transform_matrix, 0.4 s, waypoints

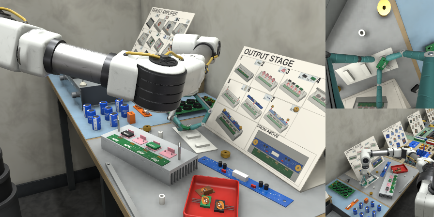R 573 -263 773, 0 0 -100, 94 35 0, 36, tips 0 -21 166, 23 12 167, -23 12 167. Base. Camera -59 -1003 1246, 55 75 -36, 80 -59 0
matrix: -0.355 0.935 0.001 0.573 0.935 0.355 -0.002 -0.263 -0.002 0.001 -1.000 0.773; gripper: 0.036; thumb: 0.000 -0.021 0.166; index: 0.023 0.012 0.167; middle: -0.023 0.012 0.167
base: 0.000 0.000 0.000

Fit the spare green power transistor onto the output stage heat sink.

matrix: 0.081 0.997 0.007 0.568 0.997 -0.081 0.006 -0.267 0.007 0.006 -1.000 0.865; gripper: 0.021; index: 0.018 0.011 0.165; middle: -0.018 0.011 0.165
